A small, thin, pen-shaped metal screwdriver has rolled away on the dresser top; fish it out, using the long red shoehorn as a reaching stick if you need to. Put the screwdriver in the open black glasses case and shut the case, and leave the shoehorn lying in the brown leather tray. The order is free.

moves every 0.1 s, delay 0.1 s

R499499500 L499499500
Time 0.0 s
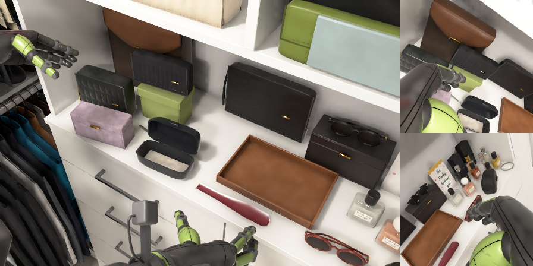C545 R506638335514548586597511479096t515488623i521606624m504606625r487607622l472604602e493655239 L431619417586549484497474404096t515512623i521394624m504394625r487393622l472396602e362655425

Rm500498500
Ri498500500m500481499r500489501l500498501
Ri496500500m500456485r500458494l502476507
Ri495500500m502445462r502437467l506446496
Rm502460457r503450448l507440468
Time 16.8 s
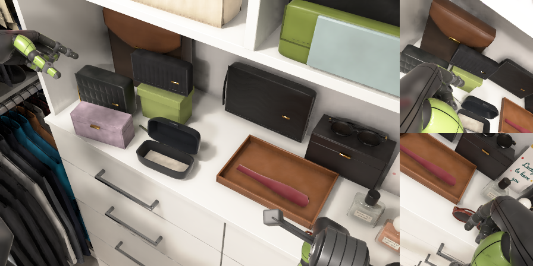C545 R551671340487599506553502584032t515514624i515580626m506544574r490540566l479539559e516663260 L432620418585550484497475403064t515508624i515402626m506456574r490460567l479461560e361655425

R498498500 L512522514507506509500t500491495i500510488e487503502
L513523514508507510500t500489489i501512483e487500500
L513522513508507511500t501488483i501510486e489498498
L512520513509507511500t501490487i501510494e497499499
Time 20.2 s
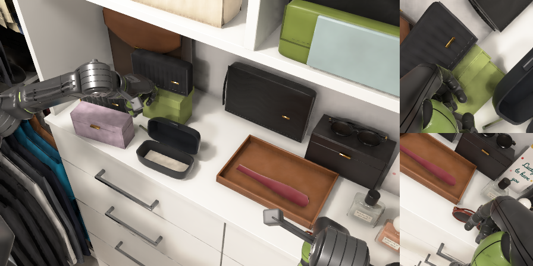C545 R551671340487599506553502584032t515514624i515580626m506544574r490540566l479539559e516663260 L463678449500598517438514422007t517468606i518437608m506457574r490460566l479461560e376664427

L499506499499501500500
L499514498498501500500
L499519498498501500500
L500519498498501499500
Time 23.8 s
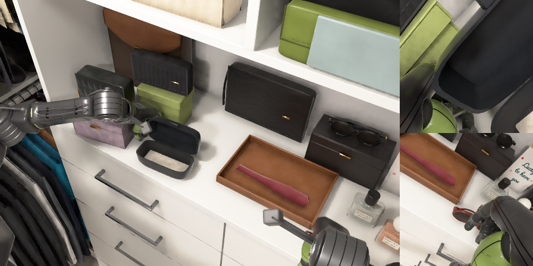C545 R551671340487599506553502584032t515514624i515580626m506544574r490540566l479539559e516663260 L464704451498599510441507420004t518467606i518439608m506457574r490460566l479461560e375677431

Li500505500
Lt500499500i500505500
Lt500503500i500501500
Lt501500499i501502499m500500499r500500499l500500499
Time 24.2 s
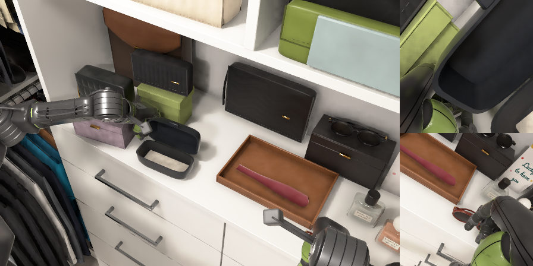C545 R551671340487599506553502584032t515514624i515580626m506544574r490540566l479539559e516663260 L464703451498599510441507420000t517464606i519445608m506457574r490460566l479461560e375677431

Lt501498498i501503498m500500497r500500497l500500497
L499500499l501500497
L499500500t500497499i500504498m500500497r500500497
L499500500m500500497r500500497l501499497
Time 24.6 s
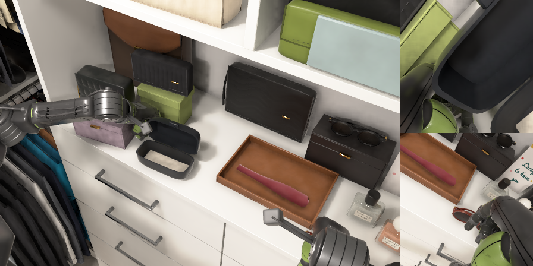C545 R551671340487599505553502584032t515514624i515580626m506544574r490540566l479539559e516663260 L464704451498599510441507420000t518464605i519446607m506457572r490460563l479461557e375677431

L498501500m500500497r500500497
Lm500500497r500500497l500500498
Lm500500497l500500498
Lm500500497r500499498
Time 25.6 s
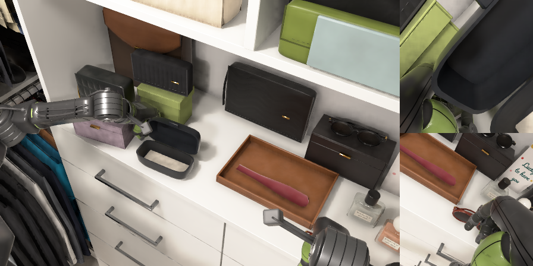C545 R551671340487599506553502584032t515514624i515580626m506544574r490540566l479539559e516663260 L464704451498599510441507420000t518464605i519446607m506455564r490459558l479459552e375677431

L495494499503499500500t500495498i501506497r500499499l500499499
L495493500504498500500r500499499
L495492501504497501500m500499499r500499499
L495489501505497501500
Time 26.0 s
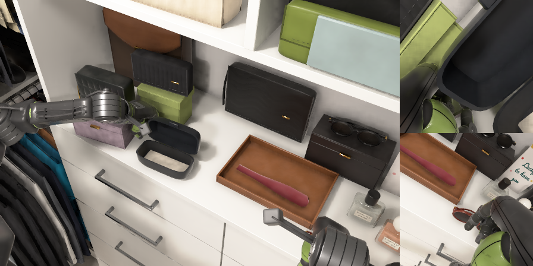C545 R551671340487599505553502584032t515514624i515580626m506544574r490540566l479539559e516663260 L463702452498599515443511419000t518463605i519446608m506455563r490458557l478458551e374675431

L496487501506496501500
L496487501506494501500
L496488500505494501500
L496488500504494500500
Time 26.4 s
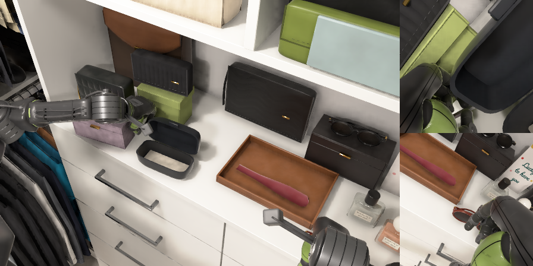C545 R551671340487599506553502584032t515514624i515580626m506544574r490540566l479539559e516663260 L461697452494597523449517416000t517463605i519446608m506455563r490457556l478458551e376672430

L497489499504494499500
L498489498504493499500
L498489498503492499500
L498488498502492498500
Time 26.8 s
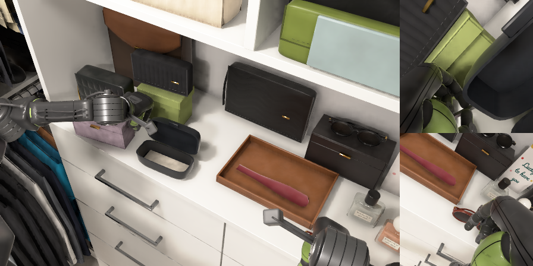C545 R551671340487599506553502584032t515514624i515580626m506544574r490540566l479539559e516663260 L461693452493596528456522413000t517463605i519446608m506455563r490457556l478458551e378669428

L499487498502492498500
L500485499501491498500
L500483500498491497500
L501481500495491497500
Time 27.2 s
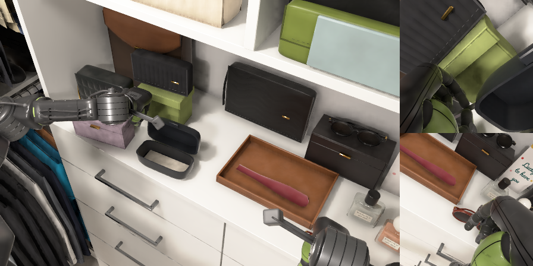C545 R551671340487599505553502584032t515514624i515580626m506544574r490540566l479539559e516663260 L461687452492596528470525408000t517463605i519446608m506455563r490457556l478458551e383665426

L501476500494493498500e512482488
L500470499493496499500e509475485
L500467489494501502500e509474483
L500467475497508507500e508471480
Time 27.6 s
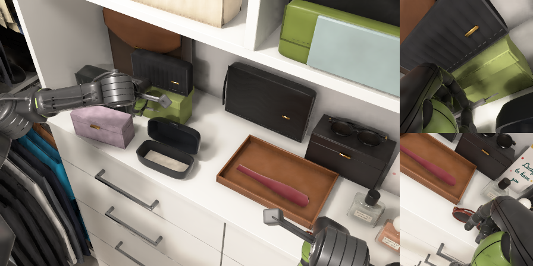C545 R552671340487599505553502584032t515514624i515580626m506544574r490540566l479539559e516663260 L462676451492598518479516404000t517463605i519446608m506455563r490457556l478458551e388656420

L503476464500513510500e507472479
L505490459500514512500e508477480
L509504457500514512500e511484482
L512513457500513512500e514488482
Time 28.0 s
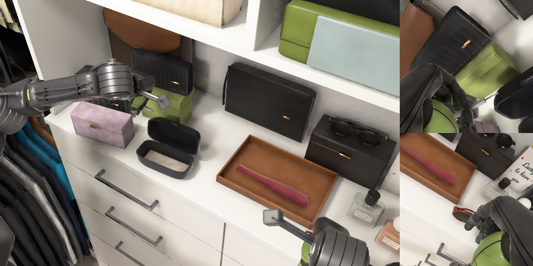C545 R551671340487599506553502584032t515514624i515580626m506544574r490540566l479539559e516663260 L464668438482596519462511408000t517463605i519446608m506455563r490457556l478458551e389648413

L514520462499512511500e518496485
L516523469499510509500e520503489
L514522478499507506500
L512517487500505504500
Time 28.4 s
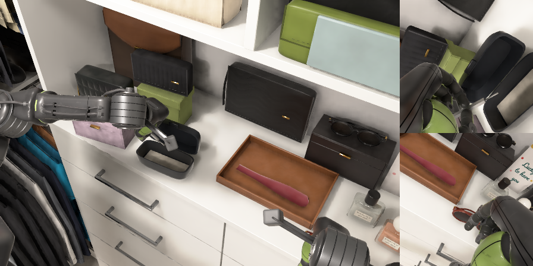C545 R552671340487599505553502584032t515514624i515580626m506544574r490540566l479539559e516663261 L471677420469592523443502418000t517463605i519446608m506455563r490457556l478458551e398646406

L507510494500503502500
hold
L498499499
hold
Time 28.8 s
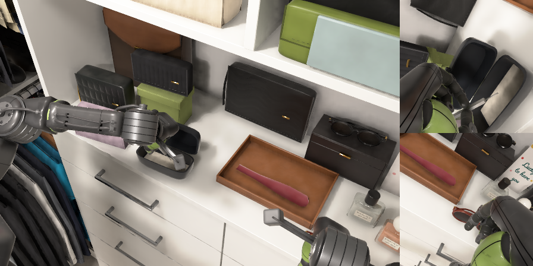C545 R552671340487599505553502584032t515514624i515580626m506544574r490540566l479539559e516663260 L474681418467591524441500420000t517463605i519446608m506455563r490457556l478458551e400647406

hold
L499504502501499501500
L501512505503498504500
L502516507504498505500
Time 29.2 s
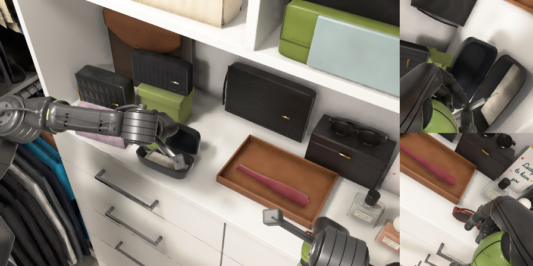C545 R551671340487599506553502584032t515514624i515580626m506544574r490540566l479539559e516663260 L474683419466591525441500419000t517463605i519446608m506455563r490457556l478458551e402648405

L502516507504498505500
L500515506503498504500
L499513504502499502500
L499511502501499501500
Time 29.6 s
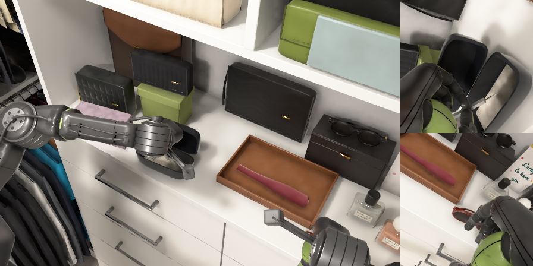C545 R552671340487599506553502584032t515514624i515580626m506544574r490540566l479539559e516663260 L475690422459587528444500417000t517463605i519446608m506455563r490457556l478458551e405652405

L499510501
L499506501
hold
hold
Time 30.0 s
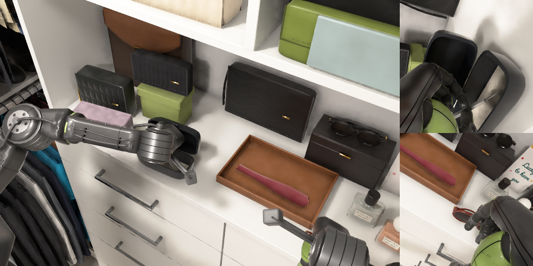C545 R551671340487599505553502584032t515514624i515580626m506544574r490540566l479539559e516663260 L475693422458586528444500417000t517463605i519446608m506455563r490457556l478458551e406653406

Lt500496499
Lt500498499i500503498
Lt500501500i500499500
Lt500503500i500497500
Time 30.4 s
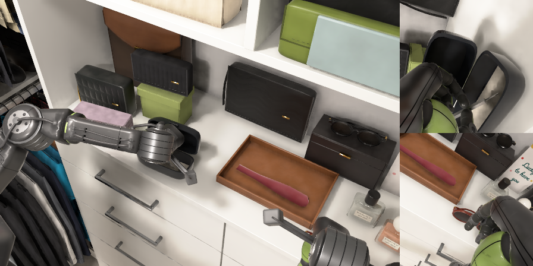C545 R551671340487599506553502584032t515514624i515580626m506544574r490540566l479539559e516663260 L475694423458586528444500417000t517464606i519446608m506455563r490457556l478458551e406653406

Lt500505500i499495500
Lt500505501i499492500m500501504r500502502l500501501
Lt500502501i499494500m500501506r500501504l501502505
Lm500500506r500503505l500501503
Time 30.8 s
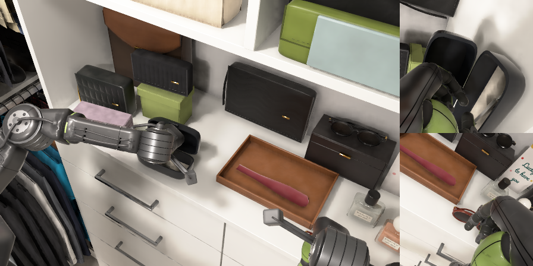C545 R551671340487599506553502584032t515514624i515580626m506544574r490540566l479539559e516663260 L475693423458586528444500417007t517469606i518439608m506455565r490458557l478459552e406653406

Lm500500506r500501506l501501505
L498495498m500501505l500501504
L497489497m500501504r500499503
L495485495500500499500r500500502
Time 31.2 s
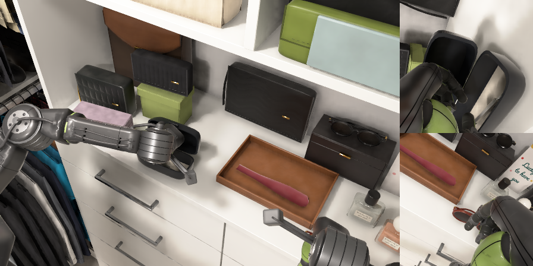C545 R551671340487599506553502584032t515514624i515580626m506544574r490540566l479539559e516663260 L475693422458586528444500417007t517468606i518437608m506456572r490460564l479460557e406653406

L494484493500499497500r500500502l501500501
L493483492499499493500e492490499
L493483492498499491500m500500501e488489501
L493483493498498490500
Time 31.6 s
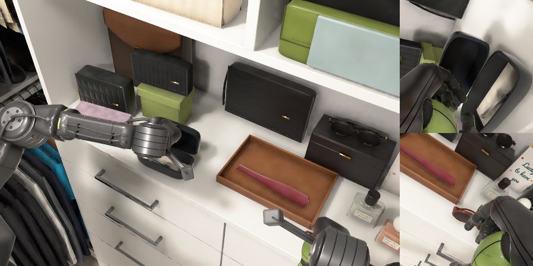C545 R552671340487599506553502584032t515514624i515580626m506544574r490540566l479539559e516663261 L474686419464589527445503416007t517468607i518437608m506457574r490460566l479461559e402648405

L493485494498498491500
L495490496499499494500
hold
L498499499500500499500
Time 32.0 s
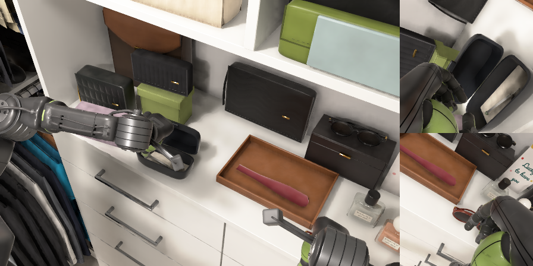C545 R551671340487599505553502584032t515514624i515580626m506544574r490540566l479539559e516663261 L472681417473593525447507415007t517468607i518437608m506457574r490460566l479461559e398646407

L498499500
Lt500503500i500498500
L498496501500500499500t499513500i498486499
L499493502499499496500t497517508i497477512
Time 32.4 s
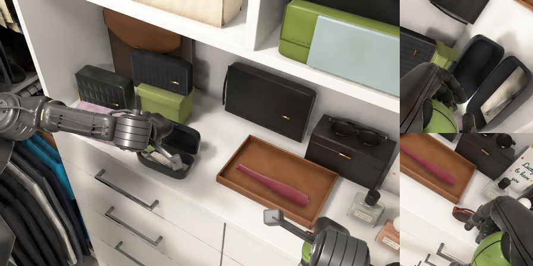C545 R552671340487599506553502584032t515514624i515580626m506544574r490540566l479539559e516663261 L472681417474593525448508415009t517470606i518436608m506457574r490460566l479461559e398646407

L499491503499499495500t499521515i498473517
L498491504499499495500t500520515
L498491504499499494500t502515509
L499491504499499494500t500507503i500499501
